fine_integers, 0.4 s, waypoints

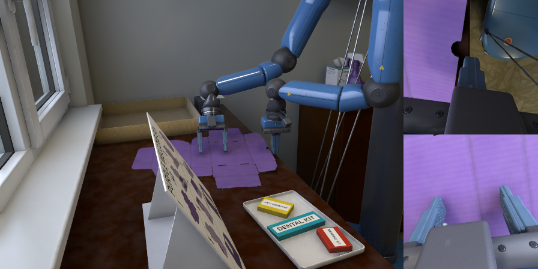R 545 5 20, 0 47 -88, 100 0 0, 80. L 321 31 12, 0 0 -100, -100 0 0, 0. Base. Camera 596 1161 503, -1 -94 -34, -100 3 -5
54463,550,1995,-19473,-19490,-4901,7979,32139,3134,1240,-22196,22230,41,0,0,0,0

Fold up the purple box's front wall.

54269,573,1554,-19509,-19465,-4826,8000,33571,3018,1230,-22163,22251,-85,0,-13,18,0
